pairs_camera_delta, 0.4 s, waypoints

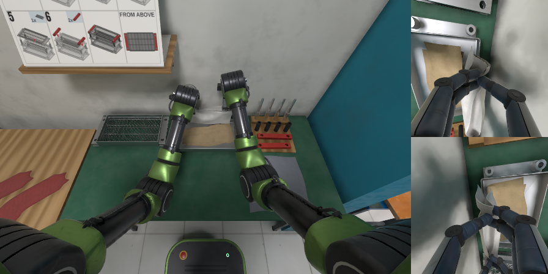R 95 -158 862, 1 42 91, 0 91 -42, 0, tips 0 13 137, 12 22 145, -12 17 144. L -67 -134 874, 0 33 95, 0 -95 33, 0, tips 0 5 141, 12 -7 144, -12 -6 145. Base. Head 0 55. Camera 1573, 0 -57 -82

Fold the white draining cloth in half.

R: position x=+1 y=+18 z=+13 thumb thumb_x=+0 thumb_y=+6 thumb_z=-4 index index_x=+0 index_y=-13 index_z=-4 middle middle_x=+0 middle_y=-6 middle_z=-2 | L: position x=+0 y=+13 z=+16 rotation rx=-0.1 ry=+0.4 rz=-0.3 thumb thumb_x=+0 thumb_y=-14 thumb_z=-7 index index_x=+0 index_y=+11 index_z=-5 middle middle_x=+0 middle_y=+14 middle_z=-7 | base forward=+0 left=+0 turn_left=+0.0
